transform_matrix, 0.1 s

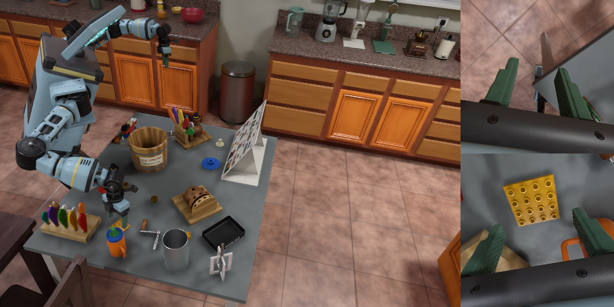R 102 -672 58, -9 -6 -99, 48 -88 1, 80. L 599 252 284, 0 0 -100, -1 -100 0, 44. Base. Camera 72 -1683 1202, 37 69 -63, 90 -42 7
right matrix: 0.871 0.482 -0.093 0.102 0.479 -0.876 -0.060 -0.672 -0.111 0.008 -0.994 0.058; gripper: 0.080
left matrix: 1.000 -0.014 -0.003 0.599 -0.014 -1.000 0.003 0.252 -0.003 -0.003 -1.000 0.284; gripper: 0.044
base: 0.000 0.000 0.000

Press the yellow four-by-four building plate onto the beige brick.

right matrix: 0.871 0.482 -0.093 0.104 0.478 -0.876 -0.060 -0.670 -0.111 0.008 -0.994 0.048
left matrix: 1.000 -0.014 -0.003 0.599 -0.014 -1.000 0.003 0.251 -0.003 -0.003 -1.000 0.284
